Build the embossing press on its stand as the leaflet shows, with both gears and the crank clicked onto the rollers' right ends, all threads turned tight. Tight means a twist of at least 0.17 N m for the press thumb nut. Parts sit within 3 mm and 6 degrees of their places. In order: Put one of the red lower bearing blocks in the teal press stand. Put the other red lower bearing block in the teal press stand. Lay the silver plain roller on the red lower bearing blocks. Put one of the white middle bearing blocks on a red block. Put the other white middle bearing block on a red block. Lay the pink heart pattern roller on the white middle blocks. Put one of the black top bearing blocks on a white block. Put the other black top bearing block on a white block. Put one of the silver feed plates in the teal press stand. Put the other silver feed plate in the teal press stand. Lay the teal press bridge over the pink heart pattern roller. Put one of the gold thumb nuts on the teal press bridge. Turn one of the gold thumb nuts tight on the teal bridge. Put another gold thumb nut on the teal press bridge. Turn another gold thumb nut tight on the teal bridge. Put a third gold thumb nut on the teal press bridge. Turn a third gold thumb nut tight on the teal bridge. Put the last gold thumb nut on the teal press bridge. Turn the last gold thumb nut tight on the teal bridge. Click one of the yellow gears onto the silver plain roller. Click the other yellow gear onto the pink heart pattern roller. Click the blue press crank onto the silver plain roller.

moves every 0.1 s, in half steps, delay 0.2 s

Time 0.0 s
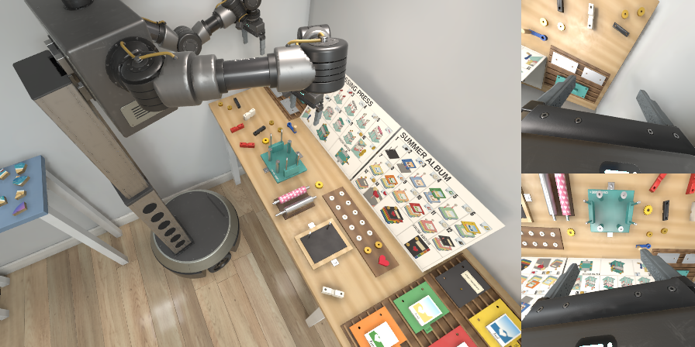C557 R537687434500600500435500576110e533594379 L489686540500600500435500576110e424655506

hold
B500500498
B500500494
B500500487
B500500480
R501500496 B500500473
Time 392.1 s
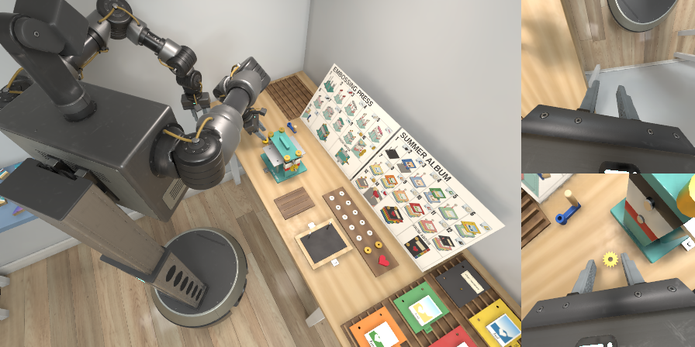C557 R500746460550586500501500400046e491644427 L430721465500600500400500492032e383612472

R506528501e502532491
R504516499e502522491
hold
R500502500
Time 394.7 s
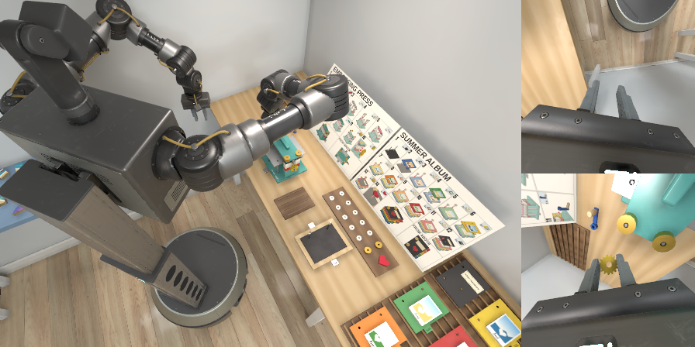C557 R515711459499583555439543434030e550628381 L430721465500600500400500492032e382612472

R554452440534524572500
R548466427530518573500
R544476416525514572500
R544490397517510556500
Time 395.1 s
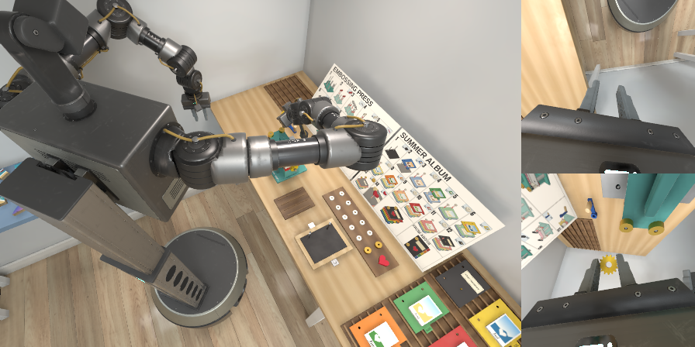C557 R524703448475565572415522451030e559632344 L430721465500600500400500492032e383612472

R541506379510504535500
R531524369504500518500
R522538367501500506500
R510552378
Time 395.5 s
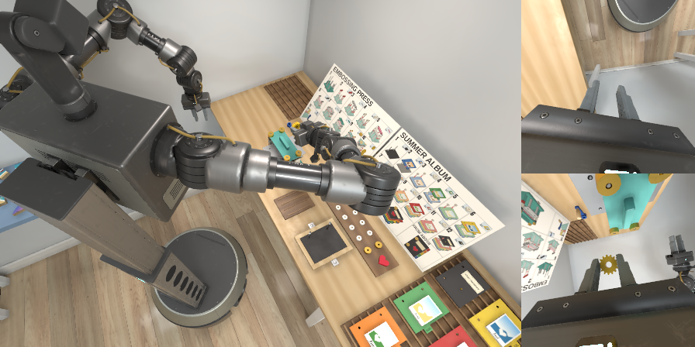C557 R532703425462550578410500456030e558631319 L430721465500600500400500492032e383612472

R505564392500500500500
R500570422
R497566451
R494554477
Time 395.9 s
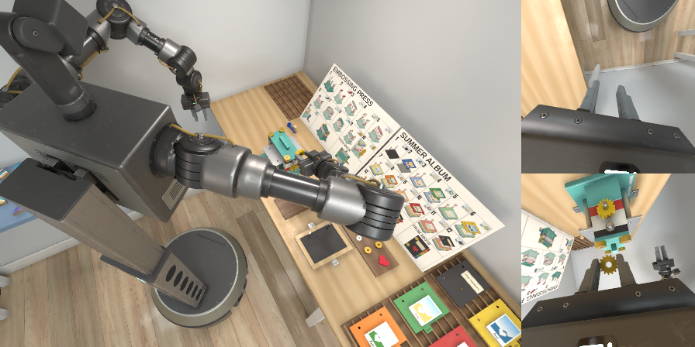C557 R534715403462550578410500456030e555630309 L430721465500600500400500492032e383612472

R496534493
R498516500
hold
hold
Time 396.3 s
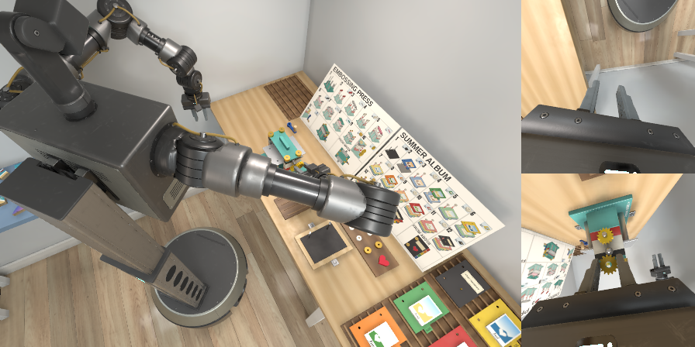C557 R533723401462550578410500456030e556633312 L430721465500600500400500492032e383612472

R500500500
R500500500
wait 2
R499502502
R496508507
R495518512
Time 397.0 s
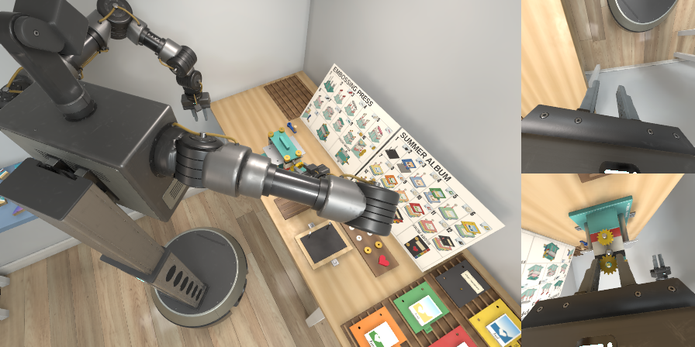C557 R533723401462550578410500456030e556634312 L430721465500600500400500492032e383612472

R493528514
R492528516
R490522517
R490512519
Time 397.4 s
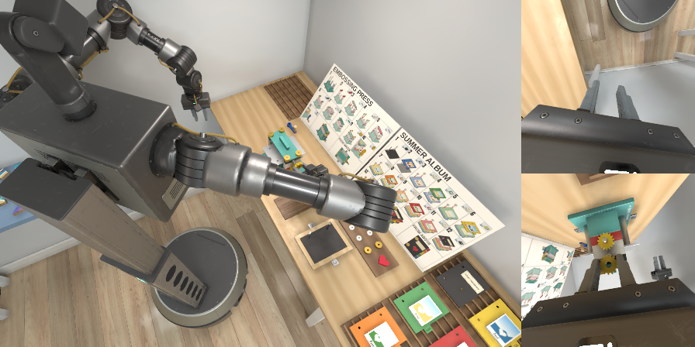C557 R532727403462550578410500456030e556638316 L430721465500600500400500492032e383612472

R491502521
R492498516
R495498512
hold
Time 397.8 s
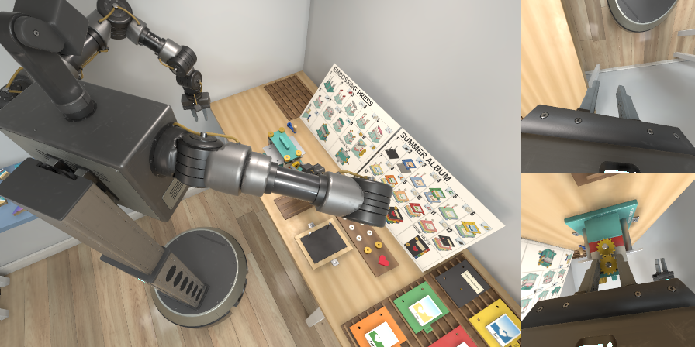C557 R530730407462550578410500456030e557640319 L430721465500600500400500492032e383612472

hold
hold
R499500502
R496500507
R493500514
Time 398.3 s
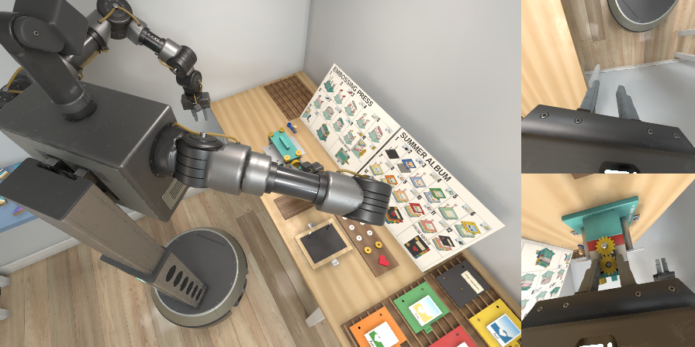C557 R530730408462550578410500456030e557640320 L430721465500600500400500492032e383612472

R491498521
R486498528
R484498535
R482498537
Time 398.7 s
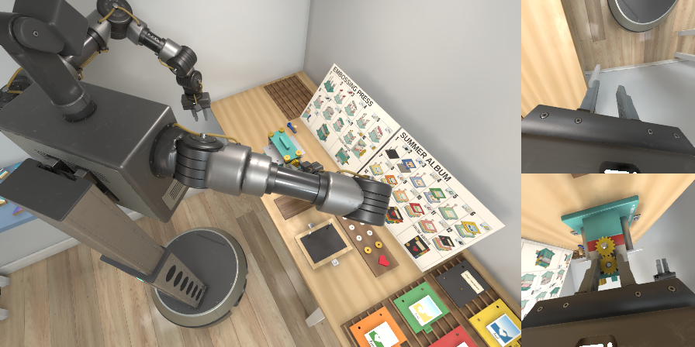C557 R529730408462551578410500456030e557640320 L430720464500600500400500492032e383612472

R482498537 L496504507
R484498537
R485498532
hold
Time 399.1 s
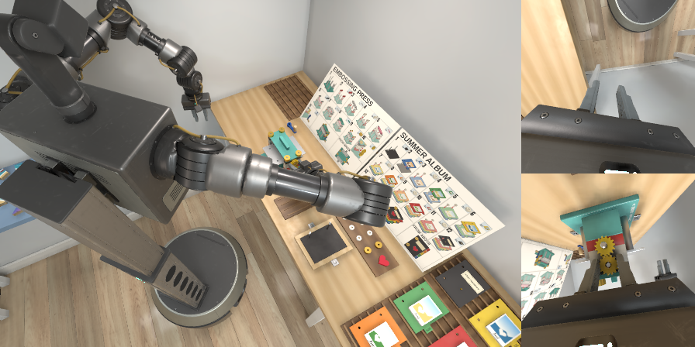C557 R529730409463551577410500457030e557641321 L430720464500600500400500492032e383612472

hold
hold
R491498523
R495498512
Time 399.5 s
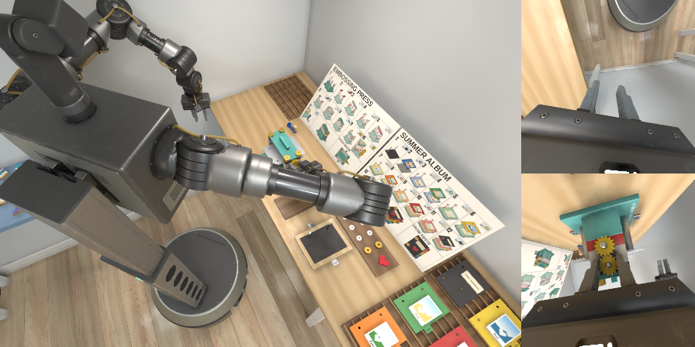C557 R529730409463551577410500456030e557641321 L430720464500600500400500492032e383612472

R500498502 L499502506
R503498495
R505498495
R505498495 L501500498
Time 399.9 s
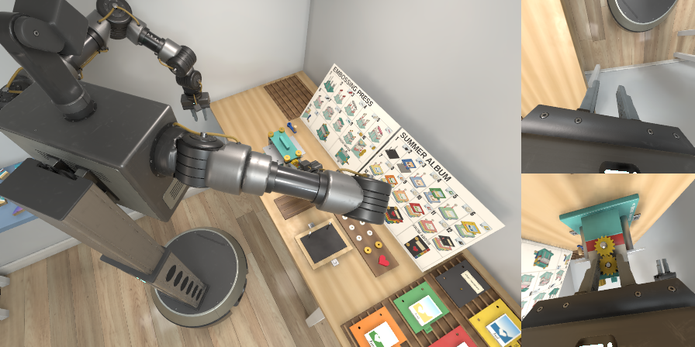C557 R529730409462551577410500456029e557640321 L430721465500600500400500492032e383612472

L503500497
hold
hold
R501498498
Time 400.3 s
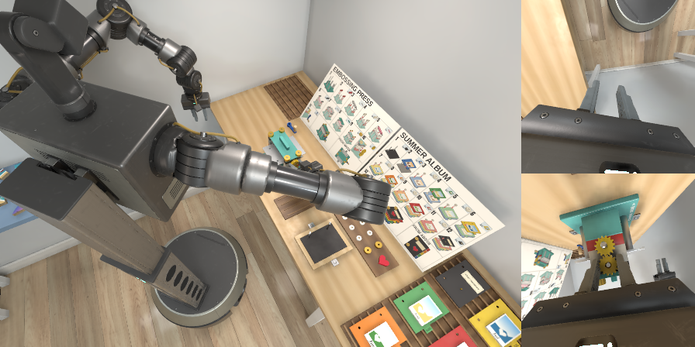C557 R529730409462550578410500456029e557640320 L430721465500600500400500492032e383612472

R500498502500500500513 L498498500
hold
R500498502 L498500500
hold
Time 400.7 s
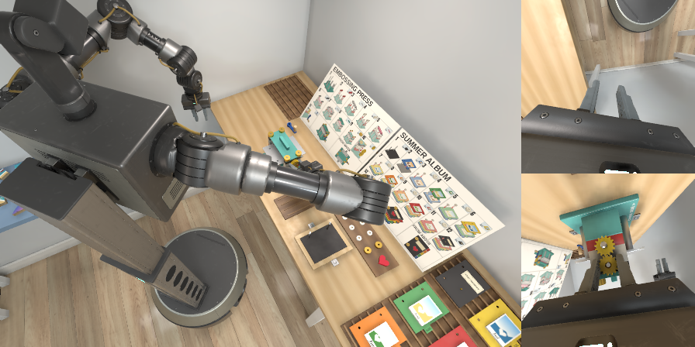C557 R529729409462550578410500456042e557640320 L430721465500600500400500492032e383611472

hold
hold
hold
R504494489 L496488493
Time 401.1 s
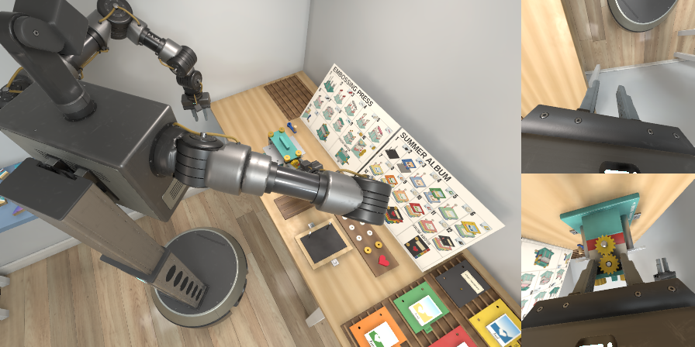C557 R529729409462550578410500456042e557640320 L430721465500600500400500492032e383612472

R509486479 L492472483
R513478470 L485446464
R514468466 L479426445
R505448476 L468412427
R488432495500500500497 L463408414
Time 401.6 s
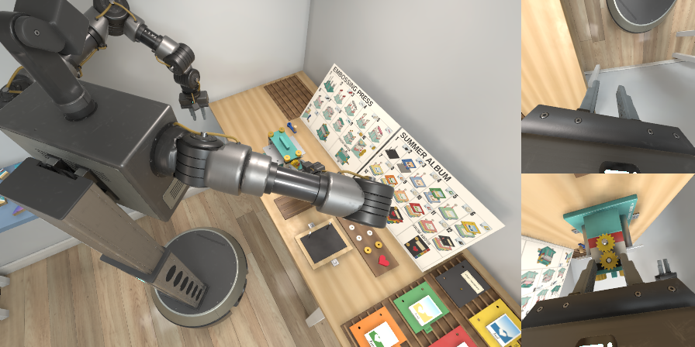C557 R531726405462550578410500456042e556636315 L428713460500600500400500492032e380604472

R461428526 L459416405
R434436551 L459430405e502434475
R415454574495500497500 L463450414e511448475
R410476581488500495500 L471468429e515466478
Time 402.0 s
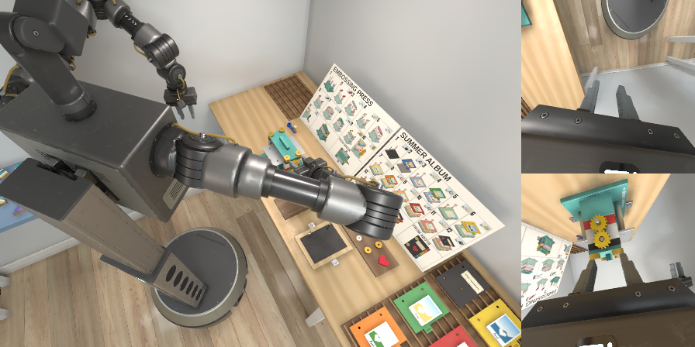C557 R527713406462550578410500456039e556630310 L421696442501600501400501492032e378589468

R412496578470498487500 L480486449e515482484
R420510568452498479500e520514635 L489494470
R428514560442500473500 L493500487
R433518557440500471500
